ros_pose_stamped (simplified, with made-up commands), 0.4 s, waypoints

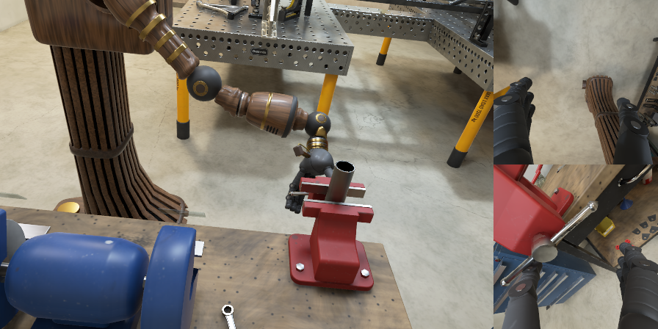R 660 -520 898, 0 -86 -51, -72 35 -60, 121, tips 0 -65 149, 23 74 146, 0 74 146, -23 74 146. L 437 369 1201, 0 0 -100, 0 -100 0, 126, tips 0 76 145, 23 -74 147, 0 -74 147, -23 -74 147. Camera 450 -1236 1502, 2 81 -58, 99 4 9
right_pose: {position: {x: 0.6595, y: -0.5200, z: 0.8978}, orientation: {x: 0.337, y: -0.800, z: 0.458, w: 0.193}}
right_gripper: {position: 0.1213}
right_thumb: {thumb_x: 0.0000, thumb_y: -0.0649, thumb_z: 0.1491}
right_index: {index_x: 0.0230, index_y: 0.0740, index_z: 0.1465}
right_middle: {middle_x: 0.0000, middle_y: 0.0741, middle_z: 0.1464}
right_ring: {ring_x: -0.0230, ring_y: 0.0743, ring_z: 0.1465}
left_pose: {position: {x: 0.4373, y: 0.3691, z: 1.2008}, orientation: {x: -1.000, y: 0.000, z: 0.001, w: 0.000}}
left_gripper: {position: 0.1261}
left_thumb: {thumb_x: 0.0000, thumb_y: 0.0758, thumb_z: 0.1449}
left_index: {index_x: 0.0230, index_y: -0.0741, index_z: 0.1465}
left_middle: {middle_x: 0.0000, middle_y: -0.0741, middle_z: 0.1465}
left_ring: {ring_x: -0.0230, ring_y: -0.0741, ring_z: 0.1465}

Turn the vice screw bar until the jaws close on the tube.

right_pose: {position: {x: 0.6145, y: -0.5217, z: 0.9597}, orientation: {x: 0.335, y: -0.799, z: 0.462, w: 0.191}}
right_gripper: {position: 0.1261}
right_thumb: {thumb_x: 0.0000, thumb_y: -0.0821, thumb_z: 0.1416}
right_index: {index_x: 0.0230, index_y: 0.0743, index_z: 0.1463}
right_middle: {middle_x: 0.0000, middle_y: 0.0735, middle_z: 0.1462}
right_ring: {ring_x: -0.0230, ring_y: 0.0743, ring_z: 0.1462}
left_pose: {position: {x: 0.4356, y: 0.3698, z: 1.2011}, orientation: {x: -1.000, y: 0.000, z: 0.000, w: 0.000}}
